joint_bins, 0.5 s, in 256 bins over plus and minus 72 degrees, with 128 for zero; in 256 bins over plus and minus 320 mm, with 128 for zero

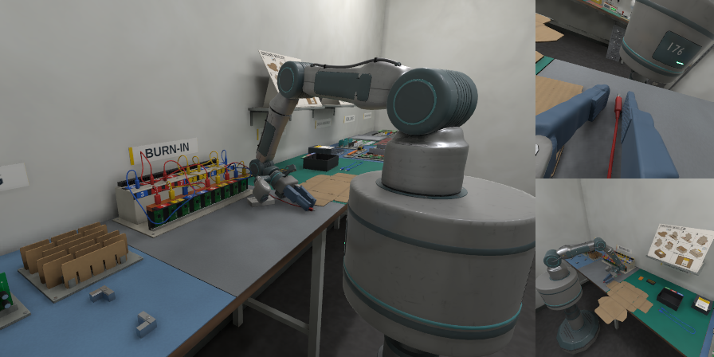R joints 21 76 75 -10 95 -10, 385 -183 820, -90 18 -40, 15 98 9, 25. Torso joints 244. Base. Camera -35 670 1177, 55 -79 -27, -82 -57 0

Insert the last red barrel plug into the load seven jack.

128 128 128 128 128 127 0 128 128 128 128
